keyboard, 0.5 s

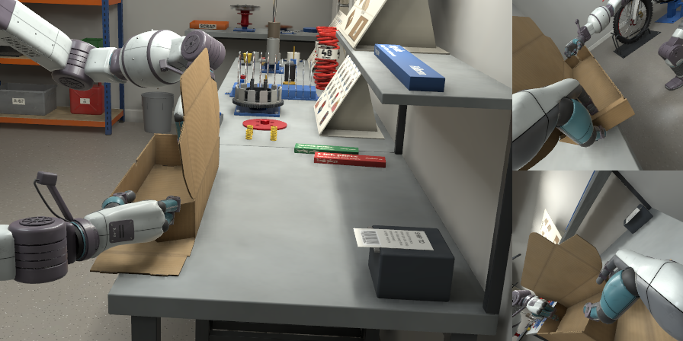R -173 410 1133, 6 11 99, 100 -2 -6, 32, tips 30 22 153, 25 96 155, 9 54 91. L -145 436 1566, 2 100 5, 5 -5 100, 7, tips 23 -37 153, 25 -71 153, 9 -57 76. Base. Camera 1221, 1 29 96, 100 -4 0

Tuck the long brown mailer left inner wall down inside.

R> z5 L> r7 k3 x7 index 0 -1 0
